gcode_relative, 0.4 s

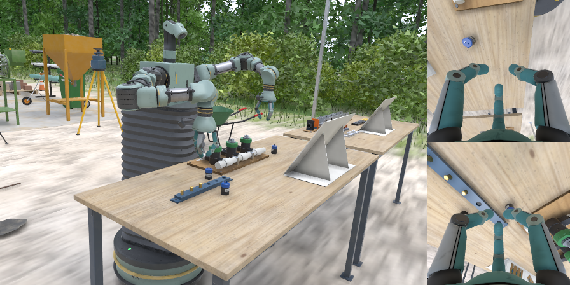R 411 -395 123, 0 1 -100, -8 100 1, 22, tips 0 -19 146, 16 9 146, -16 9 146. L 489 284 182, 0 -1 -100, -99 -14 0, 42, tips 0 29 147, 25 -15 146, -25 -15 147. Base. Camera 922 -1572 484, -36 90 -24, 92 38 6

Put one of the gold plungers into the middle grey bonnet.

T1 G91 G1 X12.7 Y-81.2 Z-27.1 A-0.3 B0.4 C2.8 S23.6
T1 M100 (thumb) 0.0 -1.6 1.1
T1 M100 (index) 3.5 1.7 0.9
T1 M100 (middle) -2.4 1.5 0.8
T2 G91 G1 X5.9 Y31.5 Z1.1 A0.0 B0.1 C6.3 S42.4
